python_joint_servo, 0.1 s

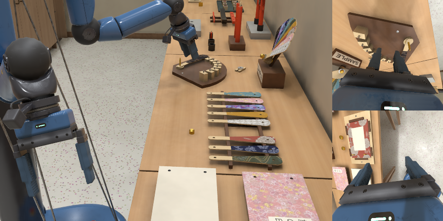R joints 43 -7 129 0 -98 -149, 354 -472 992, 31 -28 -91, -93 -31 -22, 94. L joints 36 -3 110 -6 -85 15, 406 480 912, 25 31 -92, -78 63 0, 36. Torso joints 756. Base. Camera 679 -992 1435, -22 86 -46, 97 25 0
right.servo_j([0.755, -0.118, 2.256, 0.005, -1.704, -2.606])
right.gripper.move(0.094)
left.servo_j([0.626, -0.048, 1.925, -0.105, -1.482, 0.254])
left.gripper.move(0.036)
torso.move(0.756)
base.move(0.000, 0.000, 0.000)

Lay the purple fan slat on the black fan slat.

left.servo_j([0.502, -0.063, 1.934, -0.106, -1.474, 0.254])
